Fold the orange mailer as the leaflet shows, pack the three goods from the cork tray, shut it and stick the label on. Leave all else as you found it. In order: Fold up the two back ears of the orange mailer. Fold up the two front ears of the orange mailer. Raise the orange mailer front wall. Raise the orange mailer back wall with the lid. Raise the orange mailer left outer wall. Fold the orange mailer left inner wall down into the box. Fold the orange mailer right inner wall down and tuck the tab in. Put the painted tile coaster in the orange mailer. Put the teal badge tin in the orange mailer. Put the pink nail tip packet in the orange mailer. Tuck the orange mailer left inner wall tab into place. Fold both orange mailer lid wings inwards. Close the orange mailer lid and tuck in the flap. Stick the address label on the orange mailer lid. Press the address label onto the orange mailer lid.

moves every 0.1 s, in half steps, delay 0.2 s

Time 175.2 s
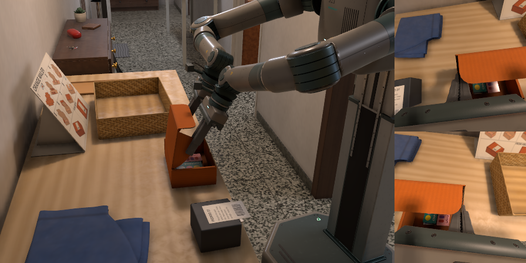C527 R485669588447585495493502600003e510608675 L492669541448585489477499597002e566581480

R519522503494500539500 L518522502494500539500
R514524503494500541500 L516524502493500542500
R513524501494500541500 L514526503493500542500
R513524501496500538500 L514524503494500539500e524578508
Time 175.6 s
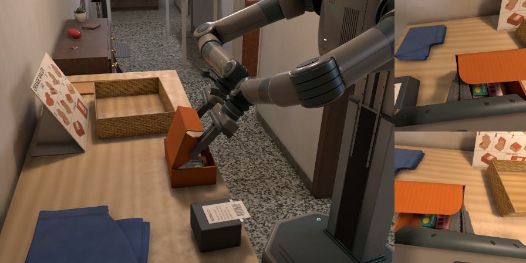C527 R488673588430571491491503600003e513615675 L495673542431571487479497598002e570591478

R510516505500494528500 L511518502496500527500
R507508506506490515518
R503502507507490506500
hold
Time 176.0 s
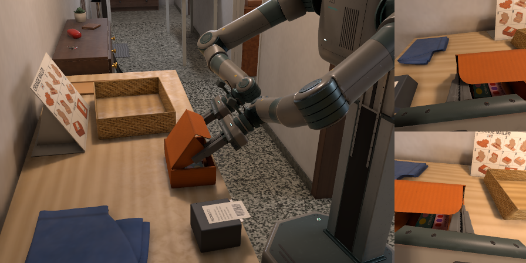C527 R489676589417555489489503599003e517621674 L497676542418555485479496598002e573601479

hold
R504498500
R520494503502500499500
R540492508e502506495
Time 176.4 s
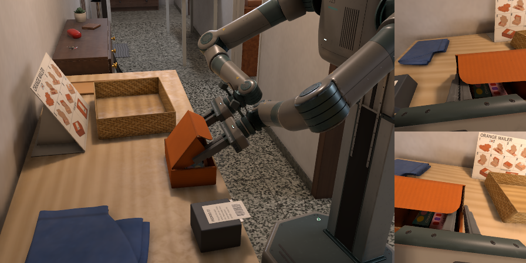C527 R489677589417554487485501599021e517620675 L497676542417554485479496598002e573602479

R561490513e506514493
R571492522e509516501
R556490549497498493500e509500546
R531490578494494485500e506468598
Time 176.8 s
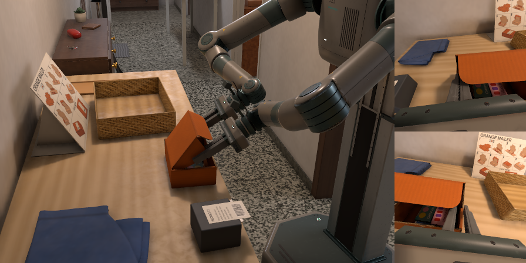C527 R496676590417555487485500599021e518622674 L497676542417554485479496598002e573602479

R499486580490492474500e501438629
R480486564485490467506e498416632 L503500501
R468484534482488460500
R463482516481486458520
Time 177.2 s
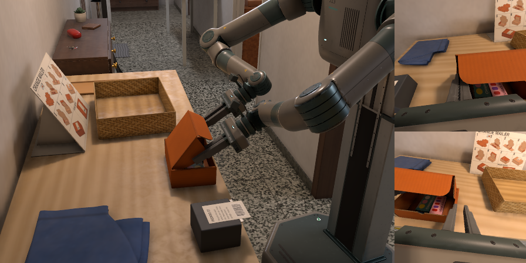C527 R500674601423561483482505598021e519615691 L497676542417554485479496598002e573602479

R462480506481486458500
R462480502481486458515
R462480502481486458500
R462478502481486458515
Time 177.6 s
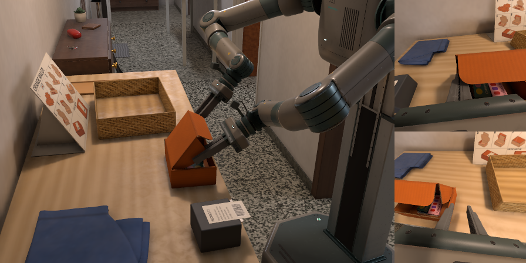C527 R494672604440574471478520596054e519601706 L497676542417554485479496598002e573602479

R462476502481486456500
R462474502481486456515
R461474500481486456500
R461472500481486458515
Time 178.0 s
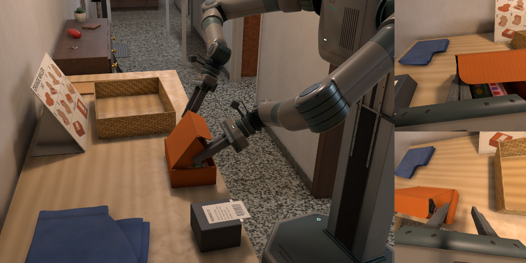C527 R488670605461582459477535591084e521589715 L497676542417554485479496598002e573602479

R464474490481486458500e483452489
R472474477482488460514
R487482439483488462500
R503490402484490463507
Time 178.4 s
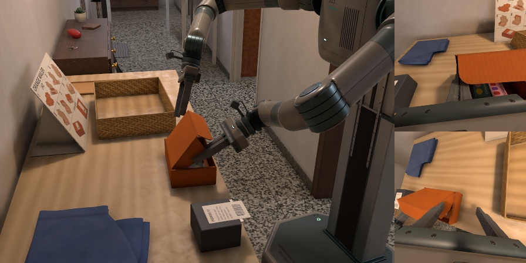C527 R481666605488584446481551584114e519581715 L497676542417554484479496598002e573602479

R517502379486490469500e453534402
R524510381488492475500e460540404
R528520401e470534417
R529530426e478530433
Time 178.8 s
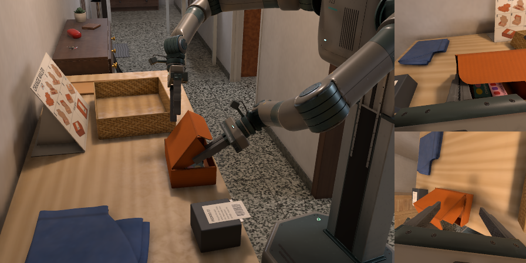C527 R481665591504580440487560579121e512584702 L497676542417554484479496598002e573602479

R525534454
R516532474499500498500 L503500501499502498500
R508520488 L503500497497506497500
L504500494492512497518
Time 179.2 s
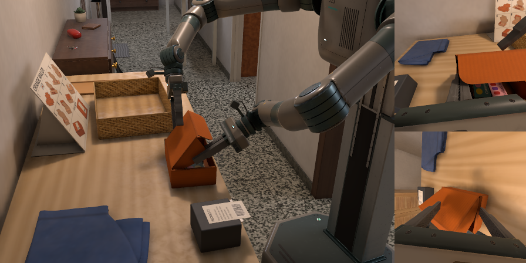C527 R484670579509578438488563577121e510588694 L497676542417554485479496598002e573602479

R504504499
L503498497496508500500
hold
L506498500
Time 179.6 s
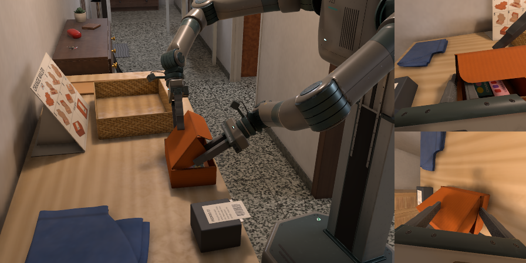C527 R484671578510578438489563577121e509589694 L497677541417554487484500599020e573600478

L520496501
L540492504e508502493
L563492508e513506489
L578490512501500497500e513508490
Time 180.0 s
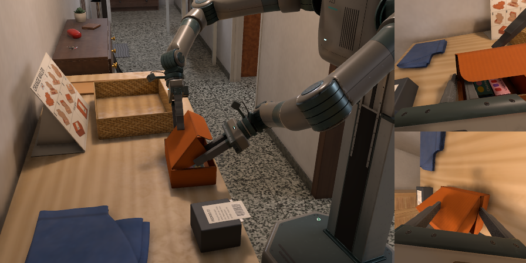C527 R484671578510578438489563577121e509589694 L498676541417554487485500599020e574600477

L588490528503500486500e503500497
L590488544504500473500e488488507
L578478566506500461500e465470525
L559466584508500454509e446456543
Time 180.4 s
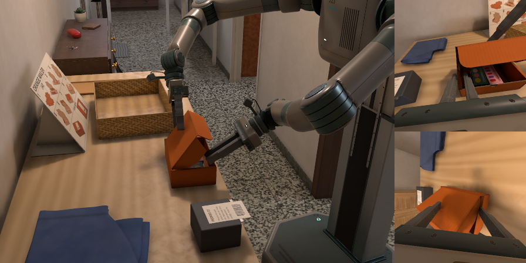C527 R484671578510578438489563577121e509589694 L511675544419557488485500599020e575601476

L529450602508500450500e428442563
L506438609508500450540e420430576
L493436608508500454500e426434579
L490440596506500461500e438442572
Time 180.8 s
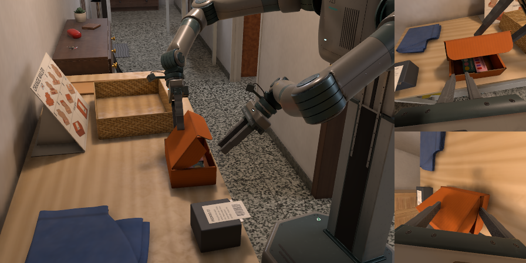C527 R484671578510578438489563577121e509589694 L520670557435576490485500599043e566593484

L496458566504500473500e460462550
Le480478525
L502492510502500495500
hold
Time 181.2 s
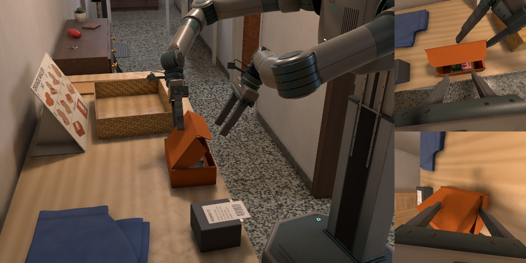C527 R484671578510578438489563577121e509589693 L518661571452588492485501599069e558585494

hold
L502498499
hold
R504504499501498502500
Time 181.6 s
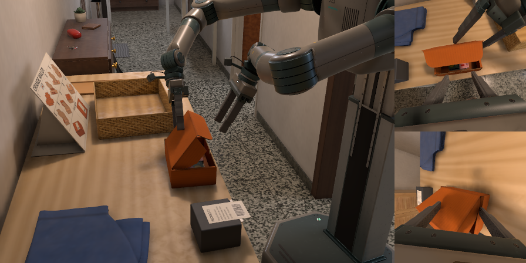C527 R484671578510578438489563577121e509589694 L518661572453588493485500599069e558585494

R505506496505498502500 L500500500
R506510493512498504500 L497504499
R506516489524498506500 L492514497
R508522486535498508500 L486524497
R507528484542496509500 L479534495
R506528487544498508500 L473542496
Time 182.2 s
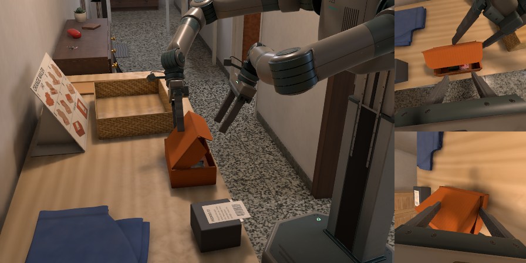C527 R484672577509583444488556582121e506585688 L517662572453588493485500599069e558586495

R505524491535498508500 L473546496e501524508
R504518494526498507500e486482437 L473548496e501522508
R505516496517498506500e491490450 L477542496
R504514499515498505500 L479536495
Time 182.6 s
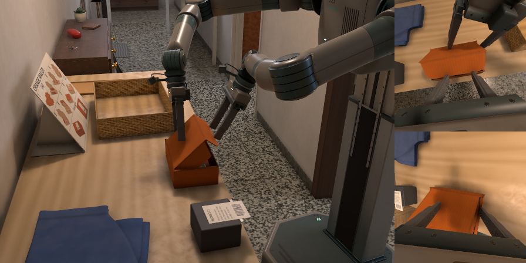C527 R485676575506593465486536592122e502581675 L513669572454588493485500599069e558590496

R504512499512500504500 L483530496
R504512499512500504500 L490528495
R504514499514500503500 L499528498
R506516498516500502500 L506528500
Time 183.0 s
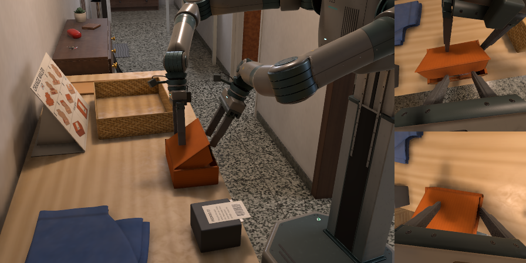C527 R485677575504596472485528595121e501579669 L509675571454588492484500599069e558593497

R505518496519500503500 L511526502
R505518496519500503500 L513520501
R504514499514500503500 L511512500
R504512499
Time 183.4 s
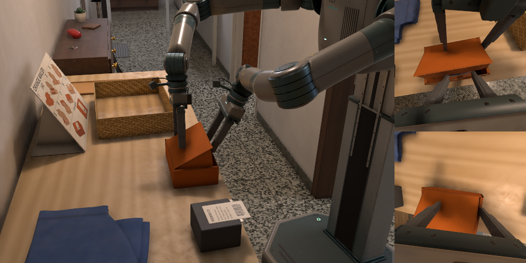C527 R485679575503598482485518597121e500578663 L510680571453588492485500599069e559596497

hold
hold
hold
hold
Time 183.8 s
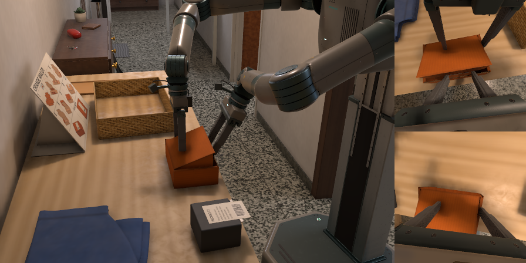C527 R485679574503599485485515598121e500578660 L511681571453588493485500599069e560597497

hold
L499500498
L497500499
hold
L498498501500500500500
L500498500
